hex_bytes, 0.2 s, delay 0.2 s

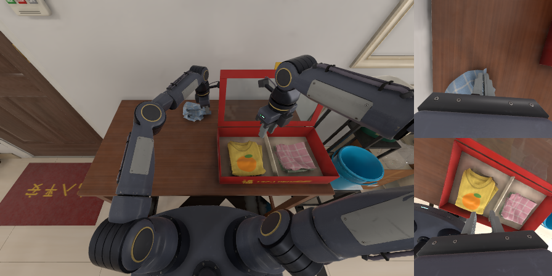R 209 431 335, 0 100 0, 87 0 49, 30. L 3 608 620, 17 98 1, 5 0 -100, 2. Base. Head 0 54. Camera 649, 0 81 58, 100 0 0

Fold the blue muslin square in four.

800800800800800800B9F7AD82F70A828863756FFF800800800800800
